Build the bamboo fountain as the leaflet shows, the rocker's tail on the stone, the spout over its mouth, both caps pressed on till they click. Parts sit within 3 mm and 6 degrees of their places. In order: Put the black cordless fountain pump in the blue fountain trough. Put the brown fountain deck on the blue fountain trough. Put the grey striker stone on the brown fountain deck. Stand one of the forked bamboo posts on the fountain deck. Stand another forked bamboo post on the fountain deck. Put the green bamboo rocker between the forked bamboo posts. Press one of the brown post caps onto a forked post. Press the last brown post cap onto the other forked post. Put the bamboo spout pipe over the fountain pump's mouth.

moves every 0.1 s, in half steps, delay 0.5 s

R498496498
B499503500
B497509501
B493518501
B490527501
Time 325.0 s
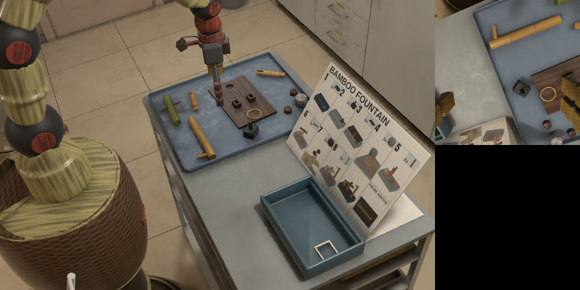C546 R474724516500600500491500600132e410584470

B488535502
B486541503
B485544503
B484544502
B485542502
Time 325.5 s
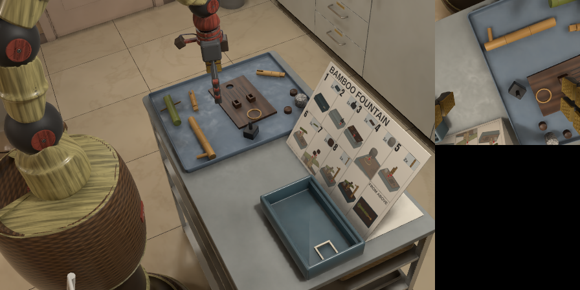C546 R471724522500600500491500600132e407584477

B486538502
B489533502
B491525502
B494516501
hold
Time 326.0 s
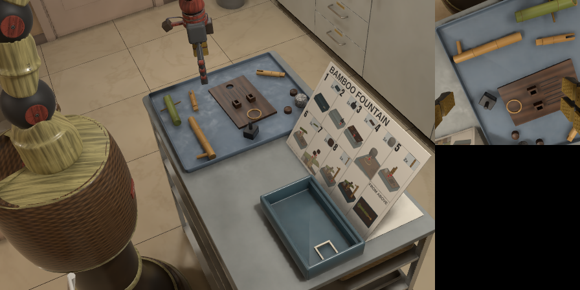C546 R460724546500600500490500600132e397584499

hold
hold
hold
hold
hold
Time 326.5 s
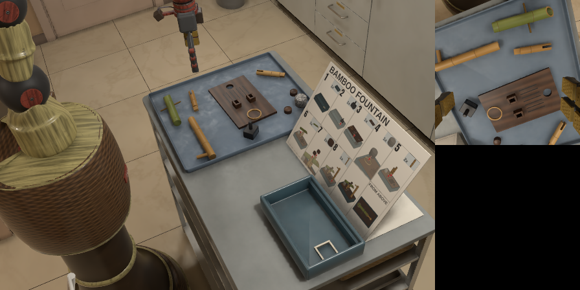C546 R455724557500600500490500599132e392584510

hold
hold
R501498494500500500460
R508506489500506500460
R519516483500514500460
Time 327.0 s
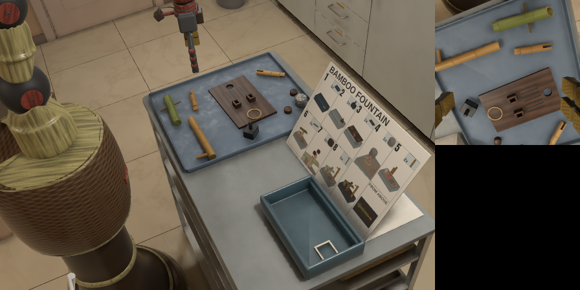C546 R455724557500600500490500599132e392584510

R528526476500532500500
R533532470500550500460
R535534469500564498460
R539534467500570498460
R537536465500574498460
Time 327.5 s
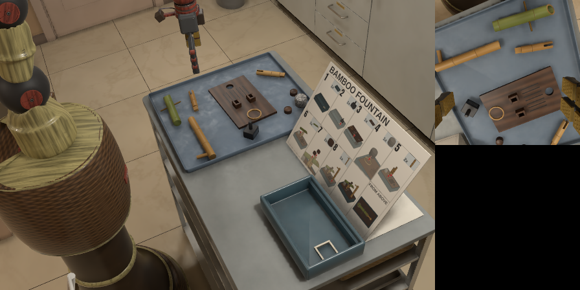C546 R458726554500600500497500600126e394585510

R537536465500574498460
R539536467500574498467
R539536467500574498500
R539536467500576498500
R539534467498576498500
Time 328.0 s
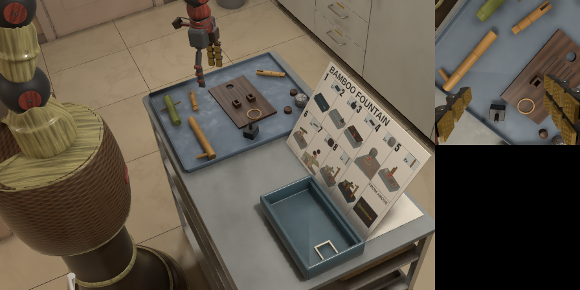C546 R468737546500600500556500583082e404591511

R537536467498574500500
R537536465500574500500
R539536465500574498500
R539534465500574498500
R537534469500568498500
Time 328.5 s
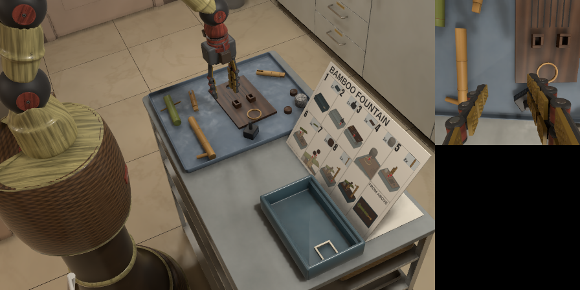C546 R480747538500600500596500528054e415598510

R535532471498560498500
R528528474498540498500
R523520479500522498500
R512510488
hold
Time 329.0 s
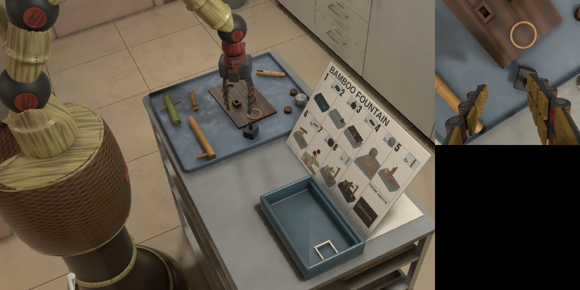C546 R490757530499600500593501464054e426607507

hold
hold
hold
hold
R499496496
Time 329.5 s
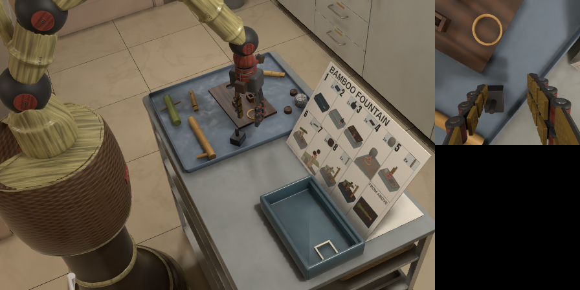C546 R495762527500600500587500451054e431611506

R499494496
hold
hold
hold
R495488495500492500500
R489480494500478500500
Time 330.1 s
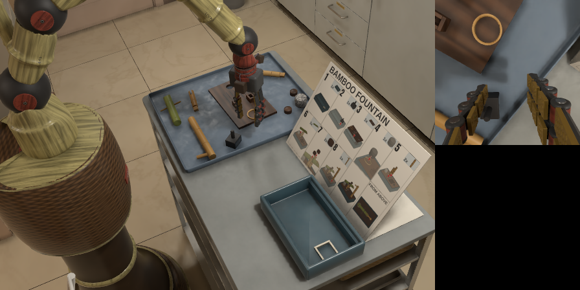C546 R495761527500600500587500451054e431611506

R487480492500458500500
R485488492500440500500
R485494492500428500500
R485494492500422500500
R485496492500418500500
R483496489500418502500
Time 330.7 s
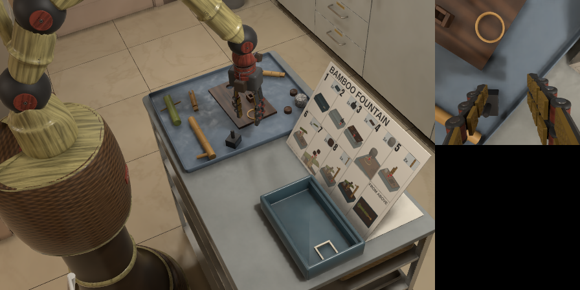C546 R494759526500600500592500461054e429609505

R483496489500418502500
R485496492502418500500
R485496492502418500500
R483496489500418500500
R483496489500418500500
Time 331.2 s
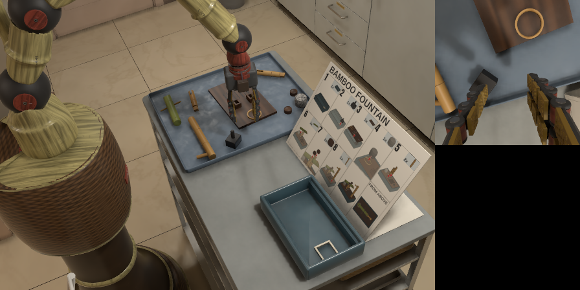C546 R490758525501600500596500528054e427607505

R485498492500418500500
R485498492500418500500
R485498492500416500500
R483498491500418500500
R483500491500418500500
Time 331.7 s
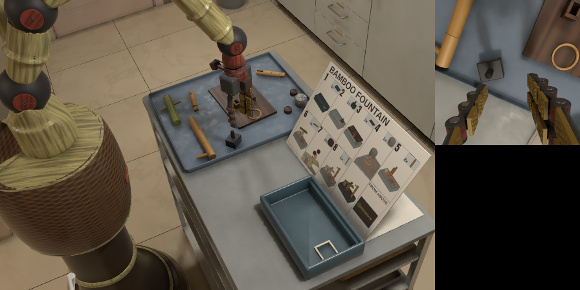C546 R486758522500600500544500590054e425605503

R485500492500418500500
R487502492500418500500
R489504492500424500500
R489508494500432500500
R491510495500446500500
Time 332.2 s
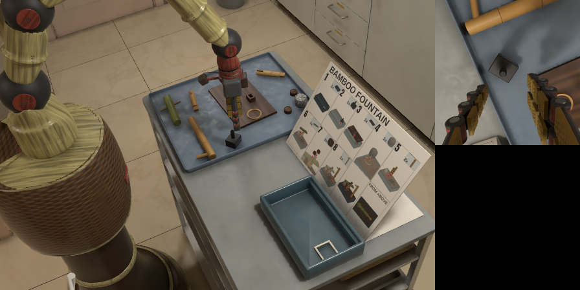C546 R482759521500600500470500596054e423604503

R493510495500464500500
R496504497502482500500
hold
R498496498500500500500
hold
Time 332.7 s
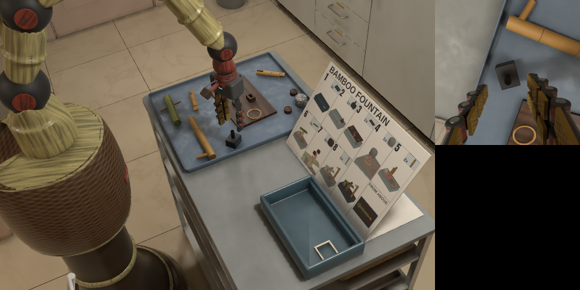C546 R480761520500600500419500558054e423605502

hold
R500506498
R500518498
R501532496
R501540496
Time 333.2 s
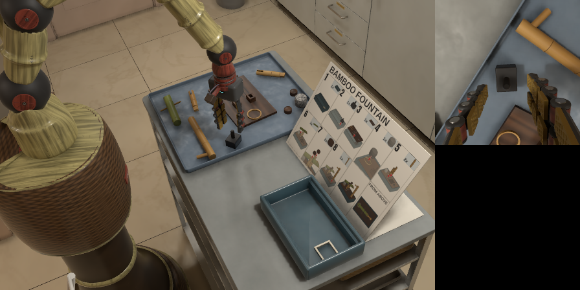C546 R480762519500600500414500551054e424605502

R498540498
R498534498500498498472
R496526497
R498518498
R498508498
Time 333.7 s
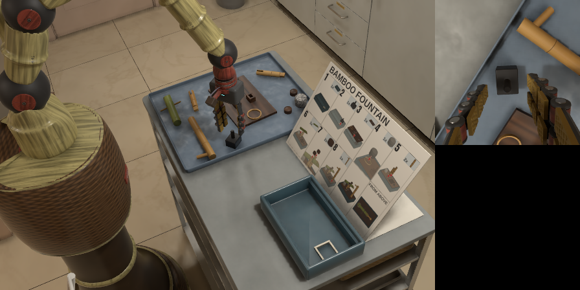C546 R480767519500600500414500552054e428610503

hold
hold
hold
hold
hold
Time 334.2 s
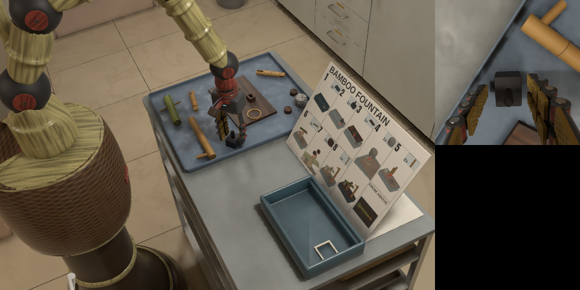C546 R480775519500600500414500551053e431615504

R498478498
R501456496502502500500
R506428485502508500500
R515414464500516502500
R535430430500536502500
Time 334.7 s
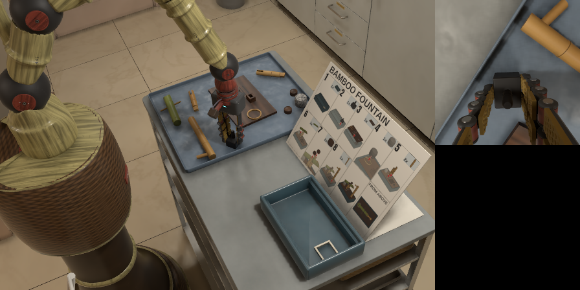C546 R480776519500600500414500551035e431615504

R553460403500554502500
R563484386500566500500
R566494382498570500500
R562498382498570500500
R560496383498570498500
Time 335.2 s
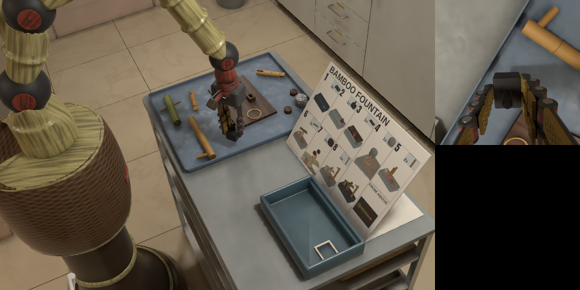C546 R484760512500600500422500562035e425605498

R560496381498570498500
R562496382498570500500
R562498382498570500500
R562500384498572500500
R562498384498572498500
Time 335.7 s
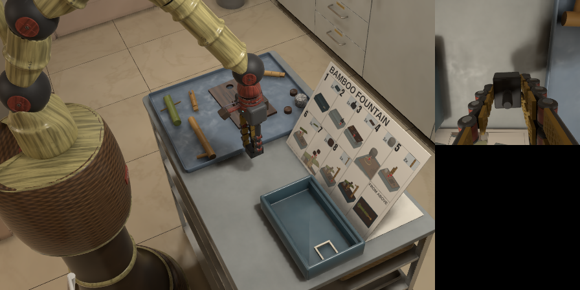C546 R501758482500600501472499596035e432609481

R562496384498570498500
R561496386498570498500
R561498386498570500500
R563498386498568500500
R560504392498564498500
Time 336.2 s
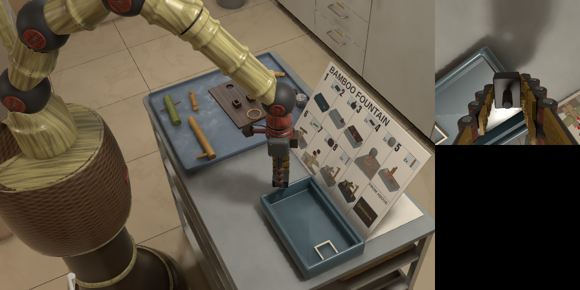C546 R518758452500600501536499593035e440619465

R547526414496550497500
R529550442496532497500
R514554472498516498500
R503542492498506498500
R497520504
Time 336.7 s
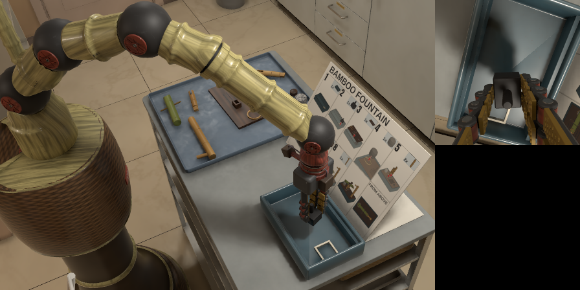C546 R534758424500600501581500559035e449636449

R495504505
hold
hold
hold
hold
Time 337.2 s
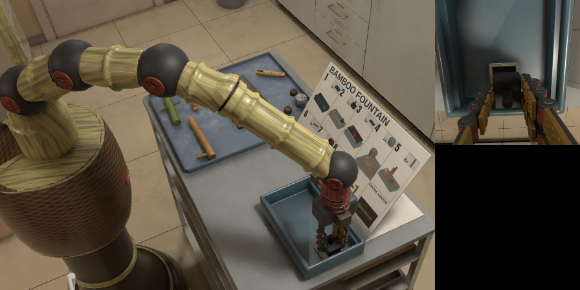C546 R540770413500600500591500540035e453649445

R497494504
R497494506
hold
R495496503
hold
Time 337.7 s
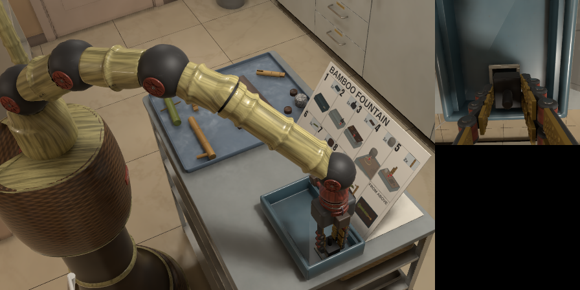C546 R540770413501600500591499541035e453649445

hold
R496496501
R492496501500502502500
R490500501500504502500
R492504501
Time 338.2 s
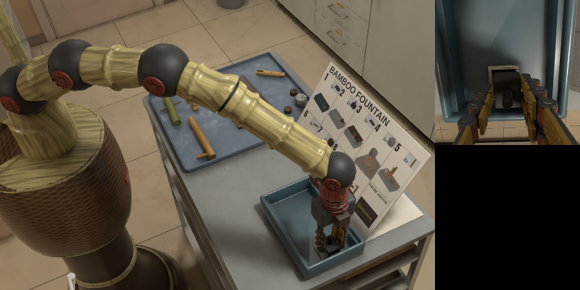C546 R540770413501600500591499541035e453649445

R496506501
R498506502
R498506502
R496508501
R495508503
R495506503
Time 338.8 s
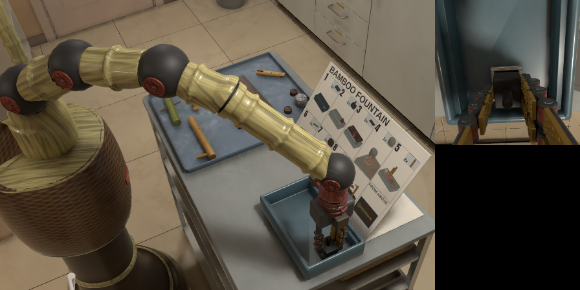C546 R539772413500600500592500539035e453650445

R498502502
R496496501
hold
hold
hold
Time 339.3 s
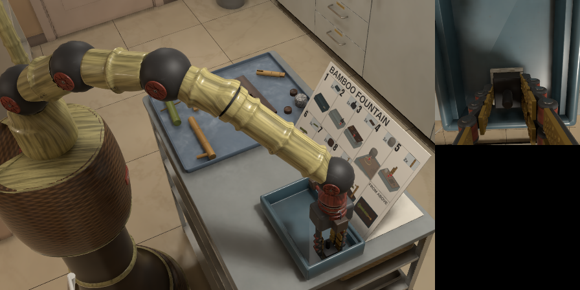C546 R539775413500600500592500539035e453651445

hold
hold
R497496504500500500513
hold
hold
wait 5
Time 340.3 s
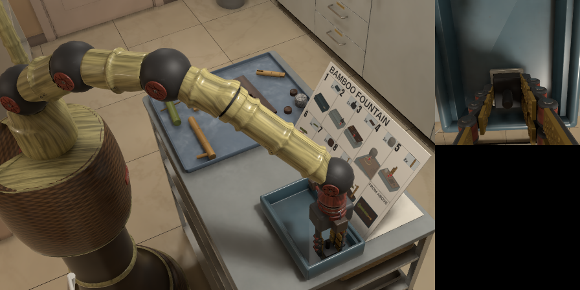C546 R539775413500600500592500539035e453652445

hold
hold
hold
hold
hold
R498492502
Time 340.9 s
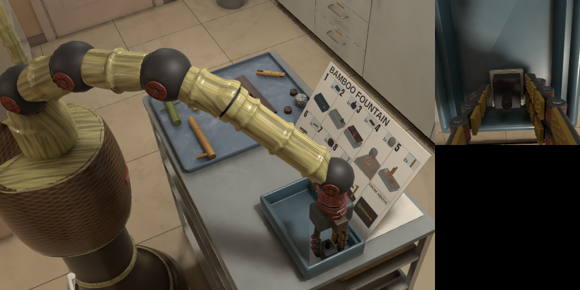C546 R539775413500600500592500539048e453652445

R498476502
R495456505500498500500
R490432525500492500500
R482422552500480500500
R471442589500458500500
R461472616500438502500
R457494627500426502500
R461496626500420500540
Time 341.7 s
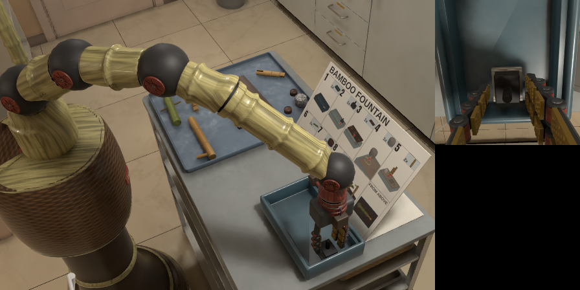C546 R538765416500600500590500543048e451645446

R460496623502418500540
R460496623502418502540
R459496625500418502540
R459496625500418500540
R457496625502418500540
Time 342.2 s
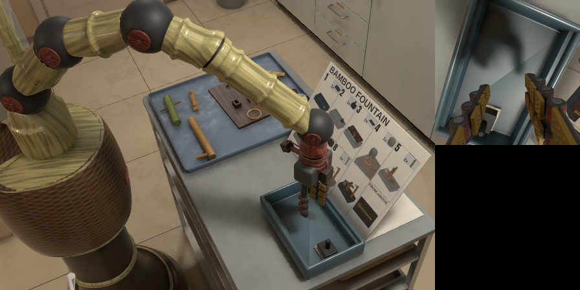C546 R528760446500600499549501587048e446628461

R458496623502418502537
R458496623502418502500
R462496622502418500500
R460498621502418500500
R460498621502418500500
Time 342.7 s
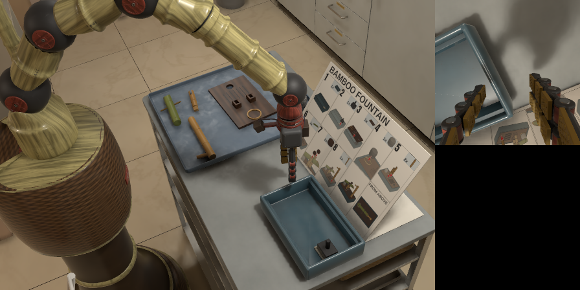C546 R519760476501600499483501599068e441619479

R460496621502420500500
R460496621502420502500
R460496621502418502500
R460496621504418501500
R460496621504420501500
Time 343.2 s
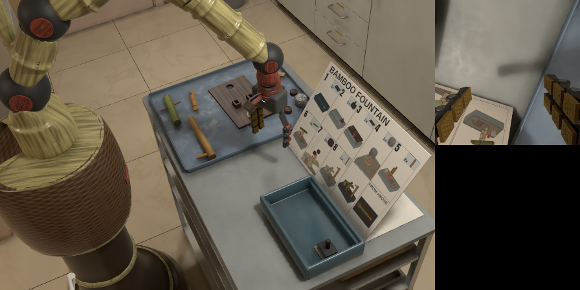C546 R507760512501600499416501554097e436615496

R460496619502424500500
R461498614502438500500
R465500602502454500500
R475508573502474500500
R485514544502490500500
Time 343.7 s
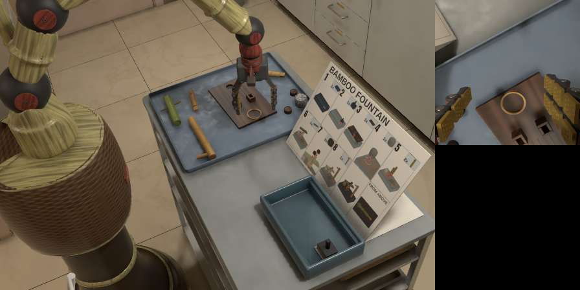C546 R498760541501600499401501489097e430614513

R492512515
hold
hold
R498496498502500500500
R498496500
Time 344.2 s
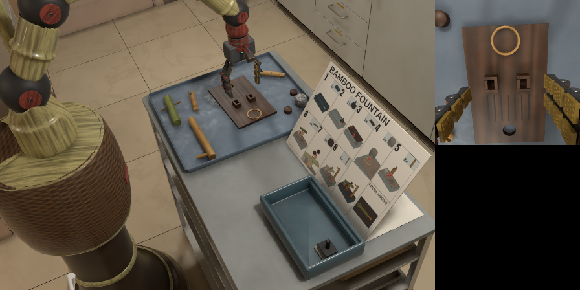C546 R490762565501600499411500454097e427618526

hold
hold
hold
R499496494
R499496492
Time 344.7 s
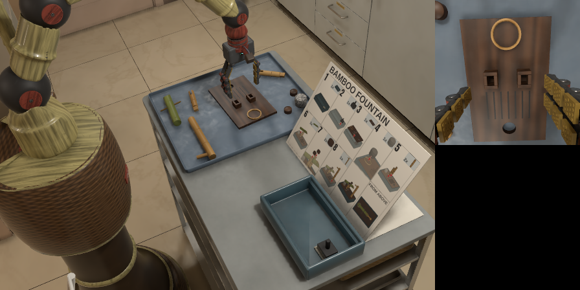C546 R490763565500600500411500454097e427618527

hold
hold
hold
R496510499
R498526500500502500500
R498544498
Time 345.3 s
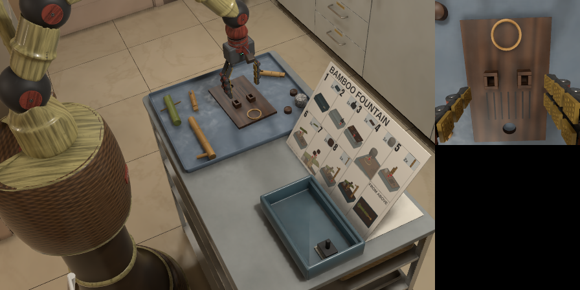C546 R490763565500600500411500454097e427618526

R498552498
R496544497
R496528497500500500472
R498510498
R496504497
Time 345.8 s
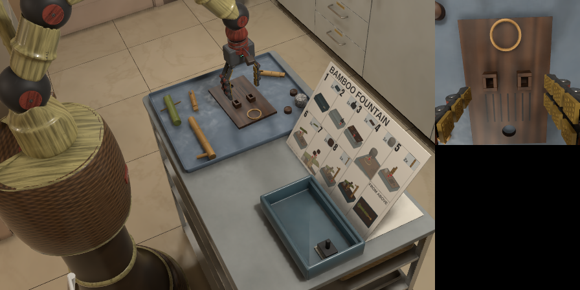C546 R490768565500600500411500455097e429622527

hold
hold
hold
hold
hold
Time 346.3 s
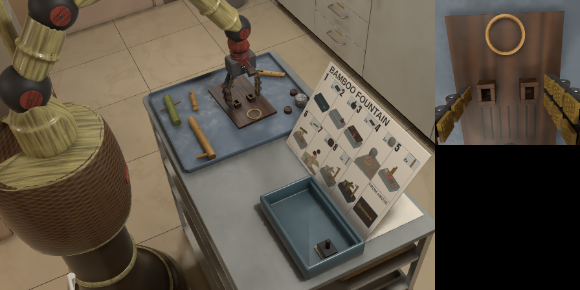C546 R490776565500600500411500455097e432627529

hold
R498478498
R498458498
R500424498
R499400496502502500500
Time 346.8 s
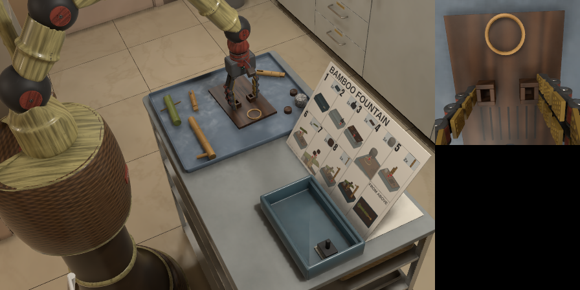C546 R490776565500600500411500455079e432627529

R502380488502510500500
R503376476500520500500
R510380457498538500500
R517390438498558500500
R524410417500570500500
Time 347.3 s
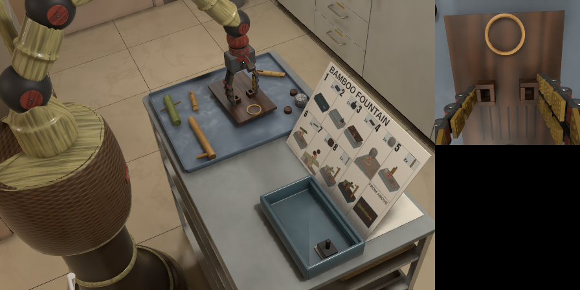C546 R490763565500600500410500455079e427618526

R531428399500576500500
R531452385500578500500
R532470379500578498500
R534486378498576498500
R534492378498576498500
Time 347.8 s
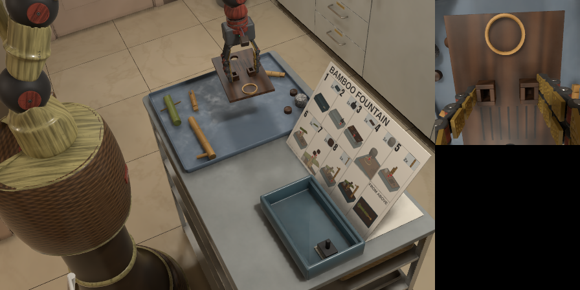C546 R494735553502600500400502494079e418602514

R532496375498578498500
R532496375500578498500
R532496375500576498500
R534494376500576498500
R534496376499576496500
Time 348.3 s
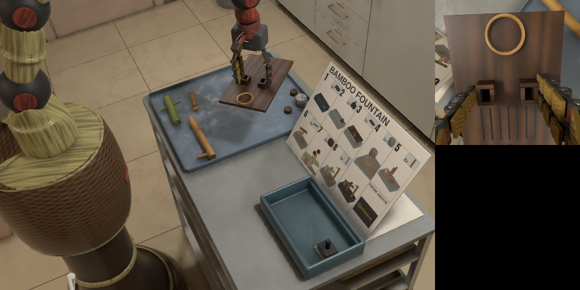C546 R502729525502600500416502555079e419598499

R534496376499576496500
R534496378501576496500
R534496376500578498500
R532498375500578498500
R534502378501576496500
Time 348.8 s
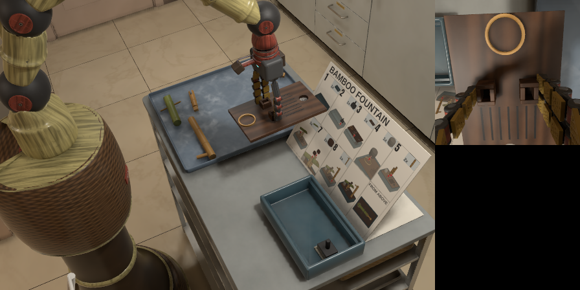C546 R512728493503600499473502596079e424600485

R531518383501576496500
R530540391501576496500
R523572414501572496500
R515596442501564496500
R506600471499546496500
